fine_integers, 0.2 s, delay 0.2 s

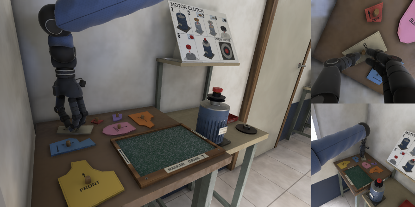R 987 9 35, 0 0 -100, -97 -24 0, 14, tips 0 -19 177, 15 18 178, -15 18 178. Camera 383 280 337, 57 -75 -32, -78 -62 6
98721,889,3454,24739,-19322,27,1407,0,-1887,17667,1517,1769,17809,-1517,1771,17809

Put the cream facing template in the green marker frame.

98643,944,2976,24753,-19323,43,24,0,-1335,17621,1517,1182,17816,-1517,957,17809
